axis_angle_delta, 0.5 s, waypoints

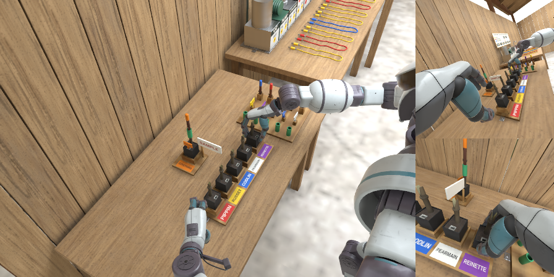R 650 -207 75, -3 32 -95, 100 7 -1, 44, tips 21 23 153, 29 88 154, 5 88 155. L 540 319 215, 22 -52 -83, -59 60 -54, 68, tips 21 -14 153, 30 -102 155, 6 -102 155. Base. Camera 150 735 1242, 42 -52 -74, -82 -57 -7

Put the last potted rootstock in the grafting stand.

right position: -0.1 0.0 -0.2; rotation: -0.40 0.92 0.03 0.3; gripper: 4.8; thumb: 0.0 -0.2 0.0; index: 0.0 0.1 0.0; middle: 0.0 0.2 0.0
left position: 0.0 0.0 0.0; gripper: 6.8; thumb: 0.0 0.0 0.0; middle: 0.0 0.0 0.0
base: 0.0 0.0 0.0
